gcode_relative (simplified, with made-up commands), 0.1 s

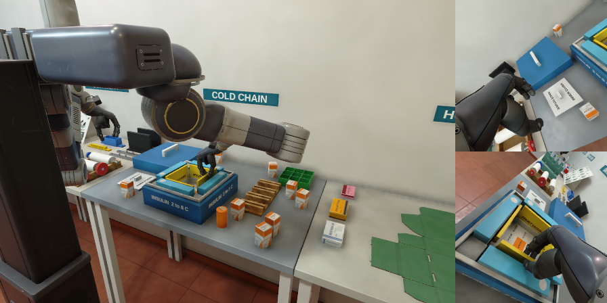R 479 -27 128, 1 0 -100, 3 100 0, 3, tips 15 37 124, 24 54 125, 7 55 124, -10 43 56, -22 42 51. L 383 390 252, 0 0 -100, -100 0 0, 48, tips 15 -15 124, 23 -78 125, 6 -78 125, -10 -40 66, -21 -39 60. Base. Camera -312 -538 589, 82 44 -36, 47 -88 0

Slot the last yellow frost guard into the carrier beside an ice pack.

T1 G91 G1 X0.1 Y-0.2 Z-0.6 A0.0 B0.0 C0.0 S0.0
T2 G91 G1 X0.0 Y0.0 Z0.0 A0.0 B0.0 C0.0 S48.4
